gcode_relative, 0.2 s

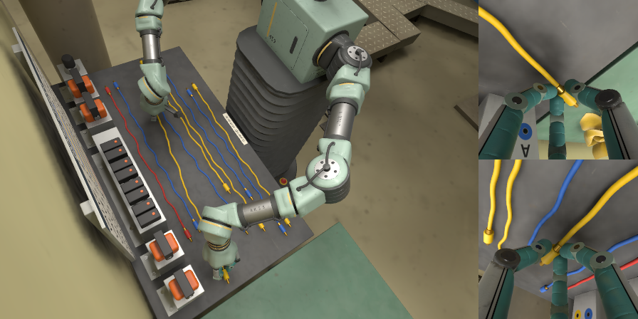R 516 -129 44, -5 -34 -94, 100 5 -7, 9, tips 0 -17 149, 8 6 147, -7 7 147. L 583 476 45, 4 35 -94, -96 28 6, 8, tips 0 17 150, 7 -6 148, -7 -6 147. Base. Camera 725 536 962, -36 -33 -87, -83 53 15

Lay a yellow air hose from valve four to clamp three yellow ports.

T1 G91 G1 X-35.3 Y1.1 Z19.4 A-3.3 B-0.1 C0.5 S0.0
T2 G91 G1 X-6.1 Y-10.4 Z20.2 A3.5 B-1.2 C-6.1 S0.0
